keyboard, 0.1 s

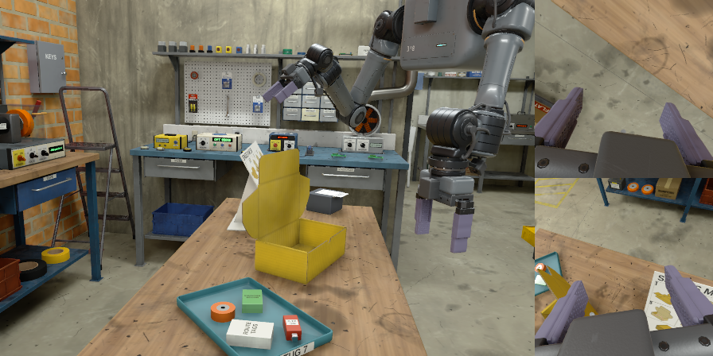R 20 24 1393, -71 64 -29, -38 0 93, 94. L 338 266 786, 0 100 0, -29 0 96, 94. Base. Camera 482, 1 20 98, 100 -3 0

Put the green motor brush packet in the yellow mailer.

B 6 -3 -0.6
